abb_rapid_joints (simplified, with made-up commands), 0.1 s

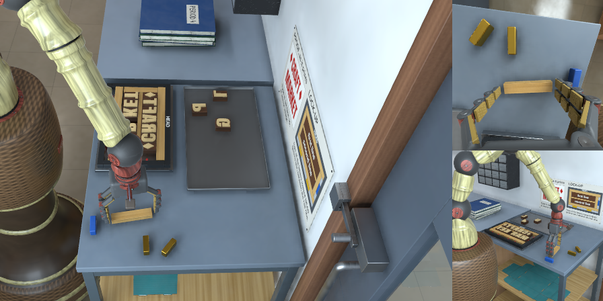R joints 36 17 37 95 1 31 -137, 455 -308 24, 0 1 -100, -98 -18 0, 121. Torso joints 252. Base. Camera 573 -1047 1197, 10 63 -77, 99 -5 9
MoveAbsJ [36.1,17.1,36.9,94.7,0.5,31.4,-137.0], v10, fine, tool0;
g_MoveTo 121.3;
Set_torso [252.5];
Set_base [0.0,0.0,0.0];

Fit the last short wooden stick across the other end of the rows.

MoveAbsJ [36.1,17.2,37.1,94.7,0.4,30.8,-136.8], v40, fine, tool0;
Set_base [0.2,0.0,0.0];
